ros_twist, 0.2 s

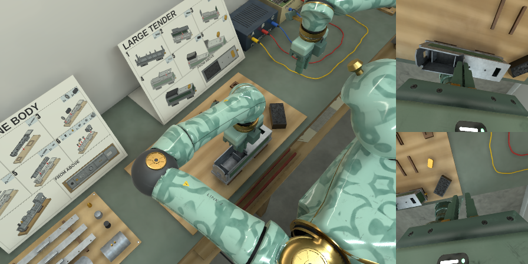R 415 -279 178, 0 1 -100, 2 -100 -1, 16. L 392 13 91, 0 -1 -100, 1 -100 1, 2. Base. Camera 88 438 948, 42 -36 -83, -71 -71 -4

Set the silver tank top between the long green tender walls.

right_twist: {linear: {x: 0.000, y: 0.000, z: 0.000}, angular: {x: 0.00, y: 0.00, z: 0.00}}
right_gripper: {position: 0.016}
left_twist: {linear: {x: 0.000, y: 0.000, z: 0.000}, angular: {x: -0.03, y: -0.01, z: 0.00}}
left_gripper: {position: 0.017}
cmd_vel: {linear: {x: 0.000, y: 0.000}, angular: {z: 0.00}}
